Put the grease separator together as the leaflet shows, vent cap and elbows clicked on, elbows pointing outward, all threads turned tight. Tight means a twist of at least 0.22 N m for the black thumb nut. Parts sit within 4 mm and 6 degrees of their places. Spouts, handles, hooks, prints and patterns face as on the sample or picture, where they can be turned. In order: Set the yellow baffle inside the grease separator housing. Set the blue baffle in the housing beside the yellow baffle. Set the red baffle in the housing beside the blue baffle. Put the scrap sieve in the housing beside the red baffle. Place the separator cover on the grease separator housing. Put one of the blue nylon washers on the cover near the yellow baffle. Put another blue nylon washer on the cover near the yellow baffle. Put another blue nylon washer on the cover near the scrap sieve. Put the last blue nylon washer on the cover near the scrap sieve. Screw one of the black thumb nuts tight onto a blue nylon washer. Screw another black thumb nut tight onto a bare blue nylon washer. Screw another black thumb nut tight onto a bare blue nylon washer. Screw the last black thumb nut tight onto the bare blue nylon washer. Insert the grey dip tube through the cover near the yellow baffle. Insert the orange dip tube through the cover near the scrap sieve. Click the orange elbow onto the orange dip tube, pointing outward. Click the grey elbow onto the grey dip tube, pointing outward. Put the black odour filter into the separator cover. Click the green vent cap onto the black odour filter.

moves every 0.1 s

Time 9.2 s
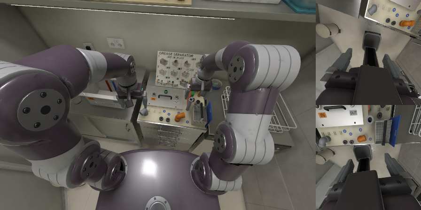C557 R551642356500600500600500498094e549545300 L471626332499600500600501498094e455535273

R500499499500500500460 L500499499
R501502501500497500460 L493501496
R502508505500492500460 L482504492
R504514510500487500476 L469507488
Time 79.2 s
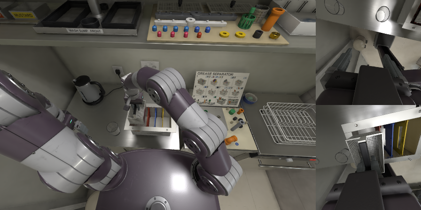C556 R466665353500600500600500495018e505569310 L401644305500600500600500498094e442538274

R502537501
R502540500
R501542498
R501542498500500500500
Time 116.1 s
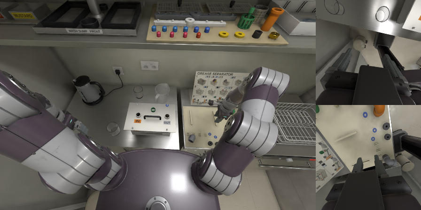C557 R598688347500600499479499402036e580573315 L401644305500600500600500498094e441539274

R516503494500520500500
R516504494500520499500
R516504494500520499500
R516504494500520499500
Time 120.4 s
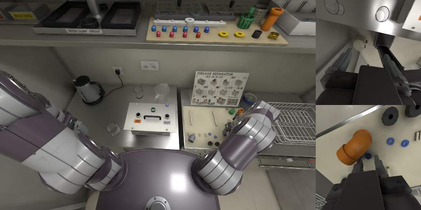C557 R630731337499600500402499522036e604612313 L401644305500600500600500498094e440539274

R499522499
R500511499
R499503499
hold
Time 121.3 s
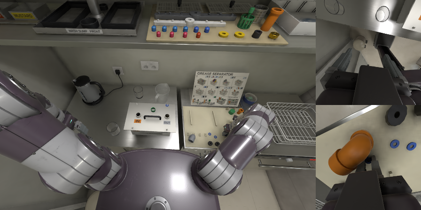C556 R630735337500600500402500522020e604618313 L401644305500600500600500498094e441539275

hold
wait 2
R498486500
R496470500501499500500
R492455499500498500500
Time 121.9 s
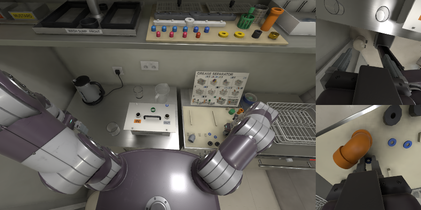C557 R629729337500600501402500521020e603612313 L401644305500600500600500498094e440539274

R486448497500496501500
R478447497500494501500
R471449497499493501500e483447500 Le500501500
R465453497499491501500
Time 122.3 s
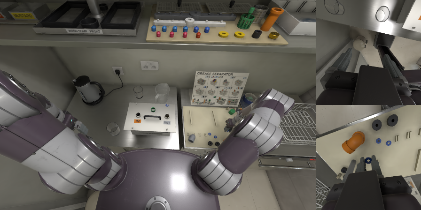C556 R622709337500600501401500514020e598591312 L401644305500600500600500498094e441539275

R461457496499490501500
R456462495499489501500
R453464495500488501500
R451468495500487501500
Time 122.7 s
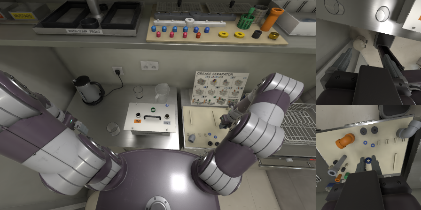C557 R604693335501600501400501498020e585573311 L401644305500600500600500498094e441539274

R450471494499487501500
R448473495499487501500
R447476495500487501500
R447479495500486501500
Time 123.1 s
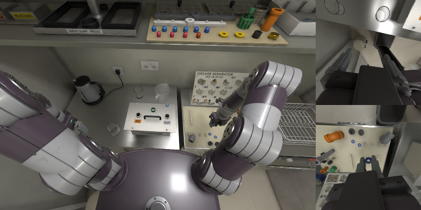C556 R583682333501600501402501480020e571561308 L401644305500600500600500498094e441539274

R446480494500486501500
R445481494500486501500
R445482494500486501500
R445484495499485501500
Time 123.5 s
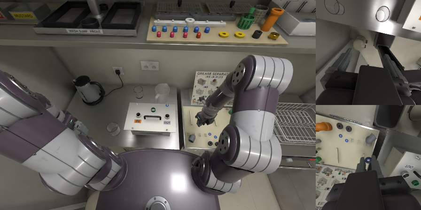C556 R561674331501600501408501460020e555553303 L401644305500600500600500498094e441539274

R445485495499485501500
R444487495500485502500
R444488494500486502500
R444490494500486502500
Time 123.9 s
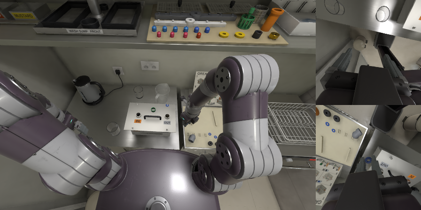C556 R541669330501600501417501444020e542549298 L401644305500600500600500498094e441539274

R445493495500486501500
R450503495499487501500
R458514496499489501500
R475523497500493502500
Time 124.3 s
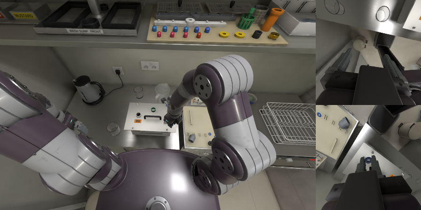C556 R517670328501600500431501428020e531551299 L401644305500600500600500498094e441539275

R490526498
R499517499500499501500
R501506499
hold
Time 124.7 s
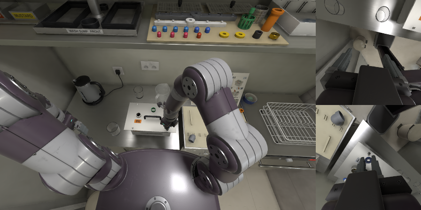C557 R515677327500600500433500426020e527556303 L401644305500600500600500498094e441539274

hold
hold
hold
R501500500
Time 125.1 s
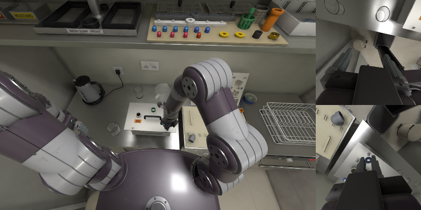C556 R515677327500600500433500426020e527556303 L401644305501600500600499498094e441539274

R502500500
hold
hold
hold
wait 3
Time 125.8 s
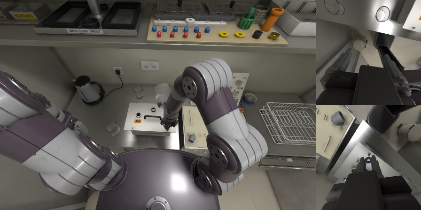C556 R515677328500600500433500426020e527556303 L401644305500600500600500498094e441539274

R500508499
R498516498
R499518498
R500513499
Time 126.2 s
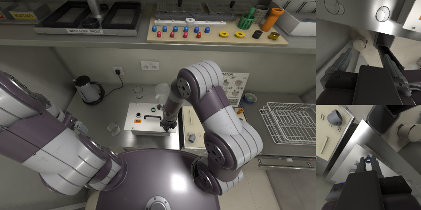C556 R514683327500600500433500426020e525560306 L401644305500600500600500498094e441539274

R501510500
R501508499
R501506499
hold
